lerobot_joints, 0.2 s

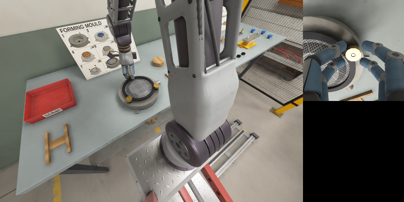R joints 1 21 118 0 41 29, 760 -4 83, 0 0 -100, 87 -49 0, 27, tips 19 -20 147, 18 23 147, -18 20 147, -18 -25 147. Torso joints 380. Base. Camera 283 151 490, 48 -31 -82, -54 -84 0
{"j1.pos": 0.5, "j2.pos": 21.0, "j3.pos": 118.0, "j4.pos": 0.3, "j5.pos": 41.0, "j6.pos": 28.6, "grip.pos": 21, "thumb_x.pos": 19.0, "thumb_y.pos": -19.6, "thumb_z.pos": 146.5, "index_x.pos": 18.4, "index_y.pos": 23.1, "index_z.pos": 146.5, "middle_x.pos": -18.4, "middle_y.pos": 19.9, "middle_z.pos": 146.6, "ring_x.pos": -18.4, "ring_y.pos": -25.4, "ring_z.pos": 147.2, "t1.pos": 380.1, "forward.pos": 0.0, "left.pos": 0.0, "turn_left.pos": 0.0}

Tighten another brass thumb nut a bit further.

{"j1.pos": 0.5, "j2.pos": 20.6, "j3.pos": 117.8, "j4.pos": 0.3, "j5.pos": 41.5, "j6.pos": 28.6, "grip.pos": 27, "thumb_x.pos": 18.0, "thumb_y.pos": -26.6, "thumb_z.pos": 146.5, "index_x.pos": 18.4, "index_y.pos": 27.1, "index_z.pos": 146.5, "middle_x.pos": -18.4, "middle_y.pos": 26.9, "middle_z.pos": 146.7, "ring_x.pos": -18.4, "ring_y.pos": -26.4, "ring_z.pos": 146.2, "t1.pos": 380.1, "forward.pos": 0.0, "left.pos": 0.0, "turn_left.pos": 0.0}
